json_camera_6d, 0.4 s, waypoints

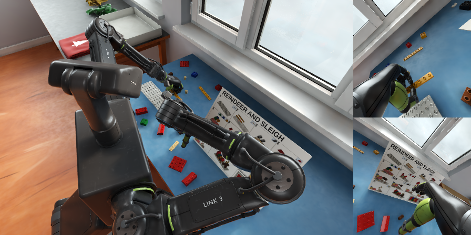R 81 79 747, 2 66 75, 94 -26 20, 96, tips 15 -12 123, 21 106 124, 4 106 125, -13 107 122, -28 104 102. L -9 -132 1214, 3 68 73, -87 38 -31, 4, tips 18 -32 107, 19 -58 108, 6 -45 63, -10 -43 56, -22 -42 51. Base. Camera 875, -2 -66 -75
{"right": {"position": [0.081, 0.079, 0.747], "rotation": [-0.332, -0.706, 0.626, 0.943, -0.264, 0.203], "gripper": 0.096, "thumb": [0.015, -0.012, 0.123], "index": [0.021, 0.106, 0.124], "middle": [0.004, 0.106, 0.125], "ring": [-0.013, 0.107, 0.122], "little": [-0.028, 0.104, 0.102]}, "left": {"position": [-0.009, -0.132, 1.214], "rotation": [0.489, 0.628, -0.606, -0.872, 0.379, -0.310], "gripper": 0.004, "thumb": [0.018, -0.032, 0.107], "index": [0.019, -0.058, 0.108], "middle": [0.006, -0.045, 0.063], "ring": [-0.010, -0.043, 0.056], "little": [-0.022, -0.042, 0.051]}, "base": [0.000, 0.000, 0.000]}

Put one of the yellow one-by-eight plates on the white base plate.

{"right": {"position": [0.080, 0.079, 0.747], "rotation": [-0.332, -0.705, 0.627, 0.943, -0.264, 0.202], "gripper": 0.096, "thumb": [0.015, -0.012, 0.123], "index": [0.021, 0.106, 0.124], "middle": [0.004, 0.106, 0.125], "ring": [-0.013, 0.107, 0.122], "little": [-0.028, 0.104, 0.102]}, "left": {"position": [-0.143, -0.167, 1.261], "rotation": [0.524, 0.598, -0.607, -0.851, 0.396, -0.345], "gripper": 0.000, "thumb": [0.018, -0.040, 0.103], "index": [0.020, -0.050, 0.104], "middle": [0.006, -0.045, 0.063], "ring": [-0.011, -0.042, 0.057], "little": [-0.022, -0.042, 0.051]}, "base": [0.000, 0.000, 0.000]}
